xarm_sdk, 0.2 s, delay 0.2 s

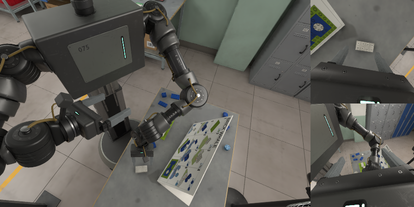R 338 -81 1328, -19 93 -31, 94 26 22, 110. L 421 -52 861, 31 -22 -92, -58 -82 0, 78. Base. Camera 620 -146 1715, -45 36 -82, 60 80 3
right.set_servo_cartesian([337.8, -80.6, 1328.4, 144.7, -67.5, 138.8])
right.set_gripper_position(850)
left.set_servo_cartesian([420.8, -52.3, 861.2, 179.8, -22.5, -35.1])
left.set_gripper_position(605)
base.move(0.0, 0.0, 0.0)

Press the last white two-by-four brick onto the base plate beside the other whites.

right.set_servo_cartesian([337.8, -80.2, 1328.4, 144.6, -67.5, 138.9])
left.set_servo_cartesian([418.1, -64.6, 850.5, 179.9, -22.0, -31.9])
base.move(0.1, 0.0, 0.0)
